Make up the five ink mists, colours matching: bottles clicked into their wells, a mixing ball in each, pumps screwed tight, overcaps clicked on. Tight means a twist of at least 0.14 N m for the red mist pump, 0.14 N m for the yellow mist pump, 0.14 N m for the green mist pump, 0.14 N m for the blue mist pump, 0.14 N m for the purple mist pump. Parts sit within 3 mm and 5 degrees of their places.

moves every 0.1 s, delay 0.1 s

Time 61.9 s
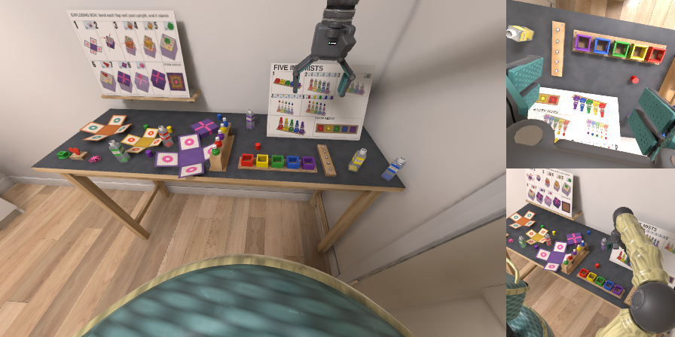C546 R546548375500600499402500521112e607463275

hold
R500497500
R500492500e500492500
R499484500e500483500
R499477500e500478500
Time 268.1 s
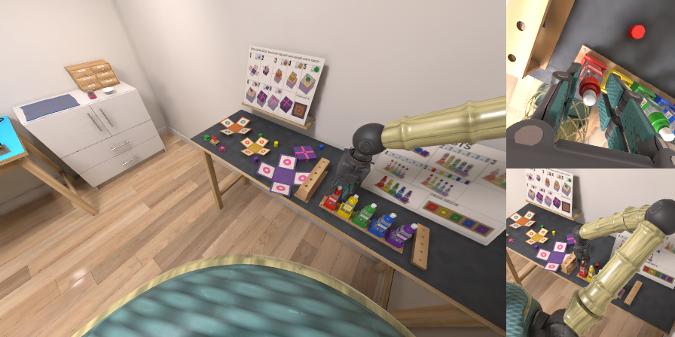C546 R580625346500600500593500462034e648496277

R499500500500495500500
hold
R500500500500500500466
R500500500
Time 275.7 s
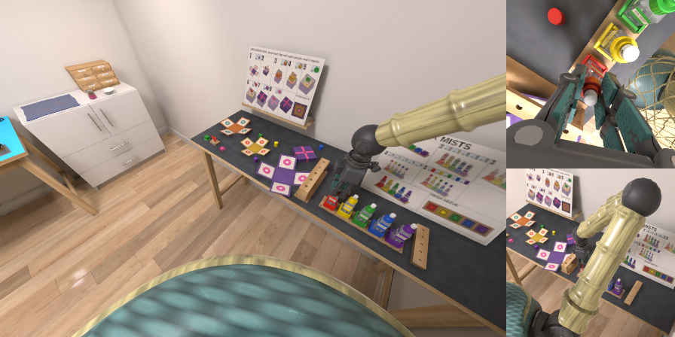C546 R580626346500600500459500409022e624477282

R500503500500556500500e454479511
R499503500500556500500
R500503500500556500500
R499503500500556500500
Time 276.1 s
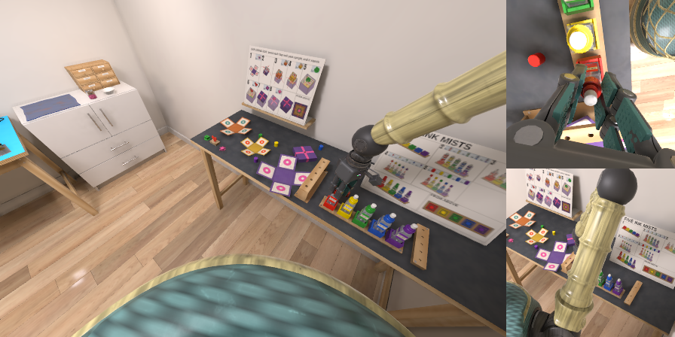C546 R580626346500600500405500469022e606468286

R499503500500556500500
R500503500500556501500
R500503500500556501500e464496509
R499503500500556501500
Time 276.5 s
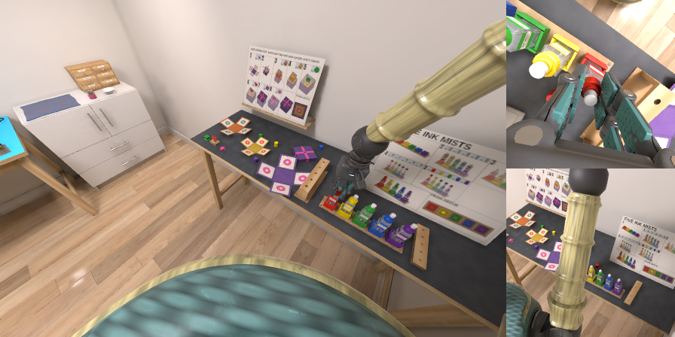C546 R580627346500600500413500549022e586463289

R499503500500555500500
R499502500500547500500
R499502500500536500500
R500502500500522500500e489501505
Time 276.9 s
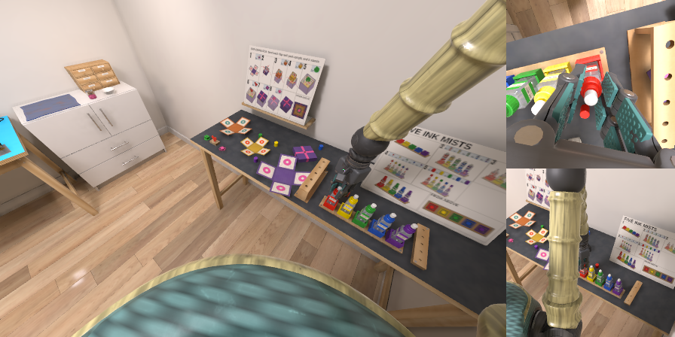C546 R580626346500600500471500596023e571461292

R500502500500512500500
R500502500500507500500
hold
hold
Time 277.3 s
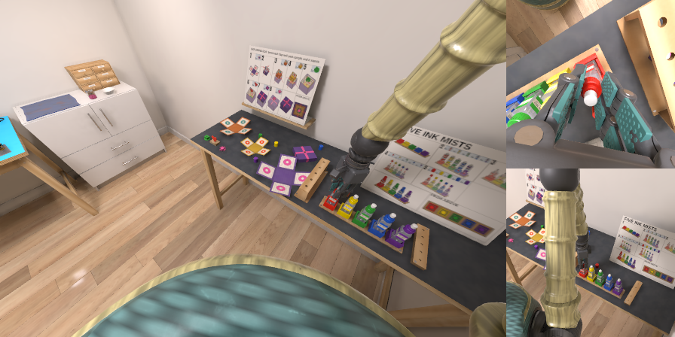C546 R580627346500600500490500600023e568461293

R500502500500502500513
hold
hold
R499500500
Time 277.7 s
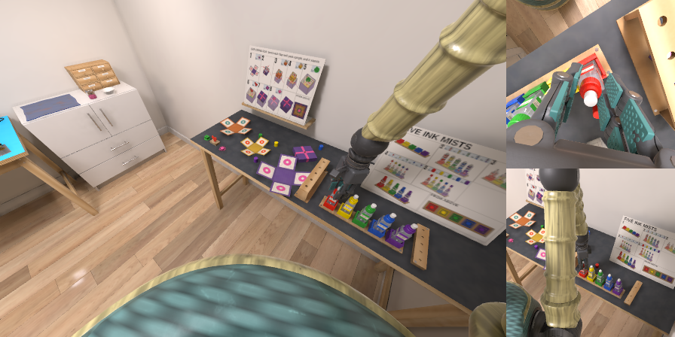C546 R580627346500600500491500600036e568461294

R499499500
hold
hold
R500493500
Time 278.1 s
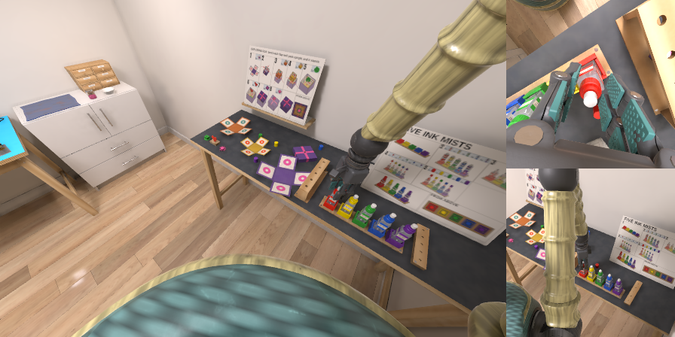C546 R580627346500600500492500600036e568461294

R500485500
R499475499
R498471501
R493476512500497500500
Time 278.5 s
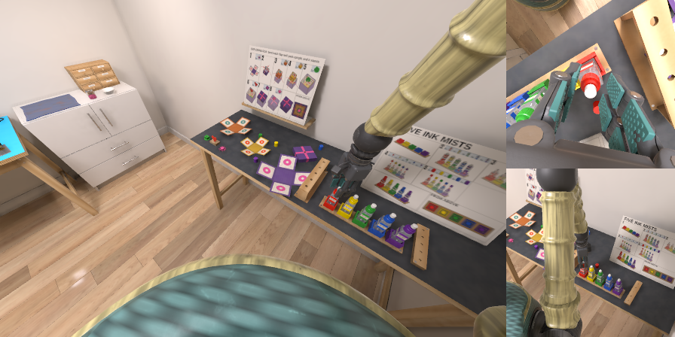C546 R580621346500600500493500600036e566458288

R486485525500494499500
R478494538500491499500
R472499546500490498500
R470502549500489498500
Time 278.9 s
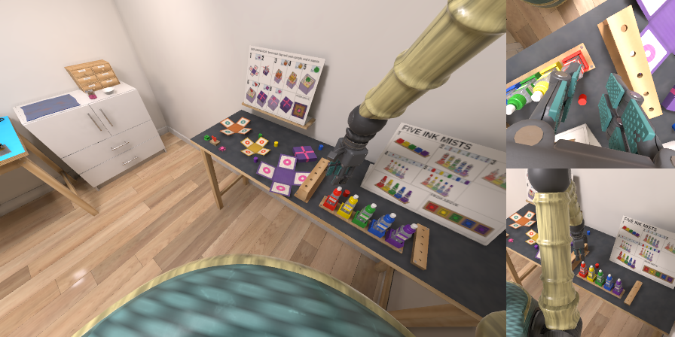C546 R575614356501600500485500599036e561457287

R471504550501489498500
R472506549501490499500e489519529
R471507549501491499509e490520529
R471508549502492499500
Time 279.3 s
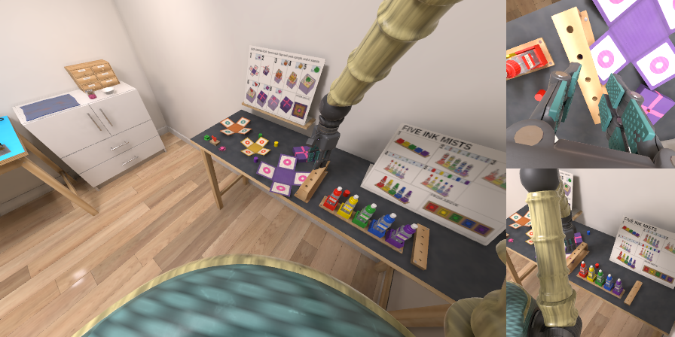C546 R562615377504600500469501595036e553465300

R471509549502492499514
R471509549501492499500
R471510549501492499507
R472510549502492499500
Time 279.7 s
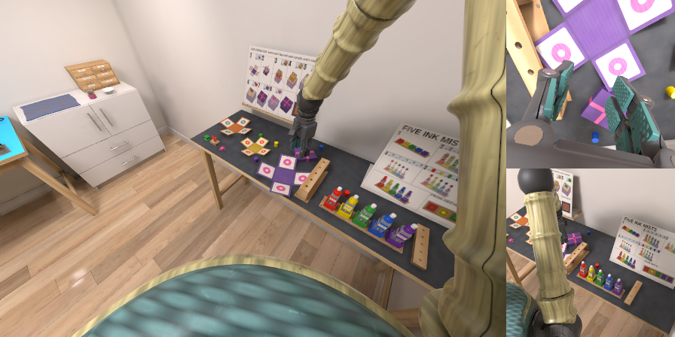C546 R550619398506600502458501591053e547475313

R472510549502492499500
R471511548502492499500e498532529
R472512548502491499500e505534529
R473512549502491499500e501537529
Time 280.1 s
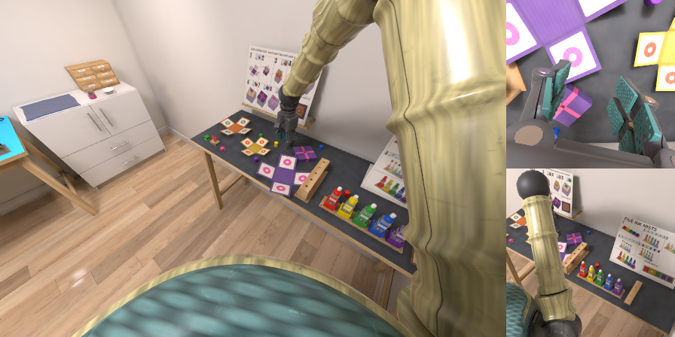C546 R538623419507600503448501585060e543488325

R472512549502492499503e503540529
R472513549502491499500e501543529
R473514548502490499500e495546527
R473515548502490499500e498551526
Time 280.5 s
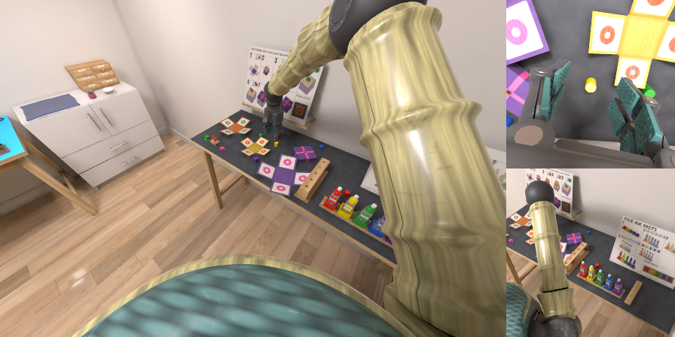C546 R526629439508600505437501578063e543505338

R473516547503490499500e496555525
R477516543503490499500e491554521
R480515535502491499500
R486513524502494499500
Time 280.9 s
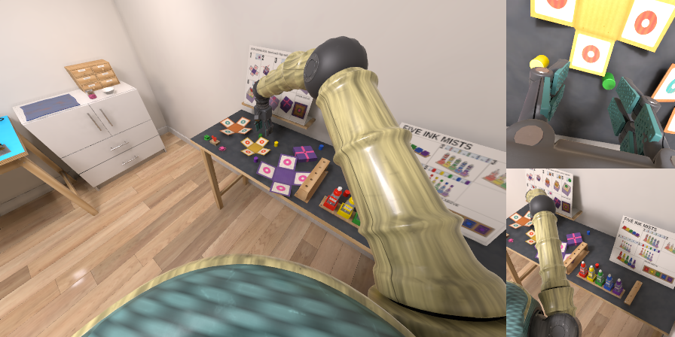C546 R514635459509599508426501567063e540529348

R493510514
R498505506502499500500
hold
hold
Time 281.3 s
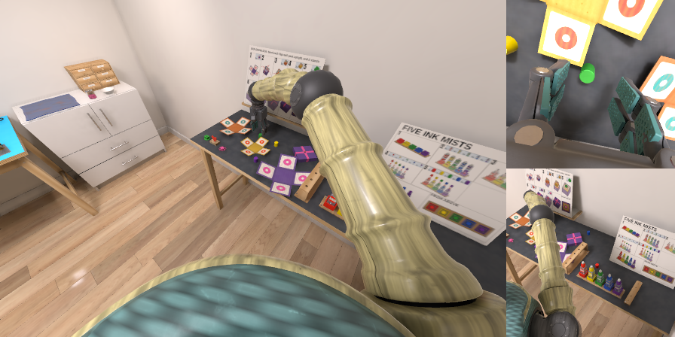C546 R510639466509599510423500563063e537541351

hold
R500501500500498500467
R500501500500495500500
R500501500500492500500
